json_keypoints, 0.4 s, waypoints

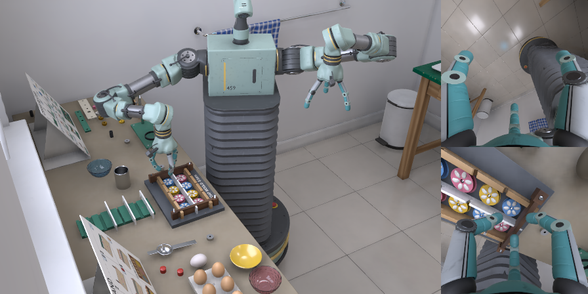R 371 -306 81, 3 2 -100, -90 -43 -4, 46, tips 0 -31 147, 27 16 146, -27 15 146. L 358 289 355, 0 0 -100, 34 -94 0, 142, tips 0 82 147, 71 -41 147, -71 -41 147. Base. Camera 1874 -145 1200, -83 3 -56, 4 100 -1
{"right": {"points": [367.2, -308.1, 200.8, 400.9, -291.8, 82.1, 341.0, -320.0, 79.7], "thumb": [0.0, -31.5, 146.7], "index": [26.7, 16.0, 146.3], "middle": [-26.6, 15.3, 146.4]}, "left": {"points": [357.9, 288.6, 474.5, 385.1, 212.5, 354.4, 330.0, 364.9, 354.7], "thumb": [0.0, 82.0, 146.6], "index": [71.1, -41.0, 146.5], "middle": [-71.1, -41.0, 146.5]}, "base": [0.0, 0.0, 0.000]}

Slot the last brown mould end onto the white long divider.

{"right": {"points": [366.7, -308.5, 179.9, 400.6, -292.0, 61.2, 340.4, -320.4, 58.8], "thumb": [0.0, -31.7, 146.4], "index": [26.6, 16.2, 146.7], "middle": [-26.4, 15.3, 146.2]}, "left": {"points": [358.0, 288.5, 474.4, 385.2, 212.4, 354.3, 330.1, 364.8, 354.6]}, "base": [-0.2, -0.1, 0.000]}
